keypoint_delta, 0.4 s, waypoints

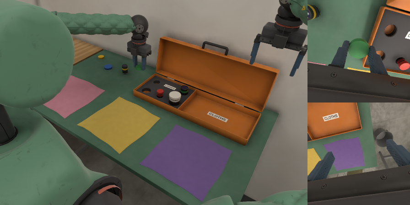R 373 374 652, 0 100 0, 82 0 -57, 110. L -63 610 1044, 0 100 0, 82 0 -57, 40. Camera 714, 1 63 78, 100 -1 0

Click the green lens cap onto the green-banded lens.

R501500499499500501499500501 L634500431496500504508500496
